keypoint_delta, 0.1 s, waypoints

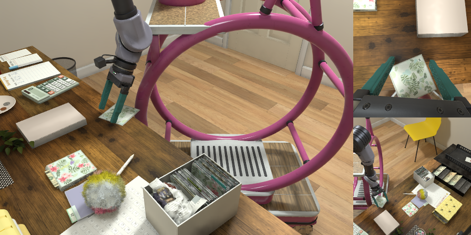R -221 536 771, -39 88 -27, -56 1 83, 80. Camera 560, -1 59 81, 100 1 0

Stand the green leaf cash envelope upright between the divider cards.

R503494498487500510508502500
